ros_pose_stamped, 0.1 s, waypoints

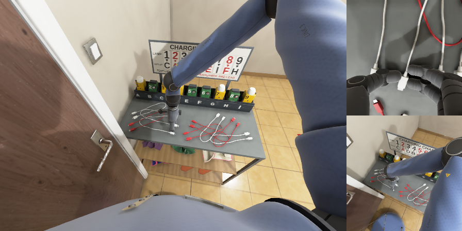R 615 18 3, 0 0 -100, 100 -6 0, 11, tips 0 -17 159, 15 16 160, -15 17 160. Base. Camera 133 -1 723, 62 2 -79, 3 -100 0
pose: {position: {x: 0.6153, y: 0.0182, z: 0.0025}, orientation: {x: -0.728, y: -0.686, z: 0.000, w: 0.001}}
gripper: {position: 0.0108}
thumb: {thumb_x: 0.0000, thumb_y: -0.0173, thumb_z: 0.1589}
index: {index_x: 0.0152, index_y: 0.0155, index_z: 0.1601}
middle: {middle_x: -0.0152, middle_y: 0.0165, middle_z: 0.1602}
base: {forward: 0.0000, left: 0.0000, turn_left: 0.000}

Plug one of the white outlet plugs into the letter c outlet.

pose: {position: {x: 0.6160, y: 0.0191, z: 0.0013}, orientation: {x: -0.728, y: -0.685, z: 0.005, w: 0.007}}
gripper: {position: 0.0118}
thumb: {thumb_x: 0.0000, thumb_y: -0.0198, thumb_z: 0.1586}
index: {index_x: 0.0152, index_y: 0.0105, index_z: 0.1601}
middle: {middle_x: -0.0152, middle_y: 0.0181, middle_z: 0.1600}
base: {forward: 0.0003, left: -0.0002, turn_left: 0.000}
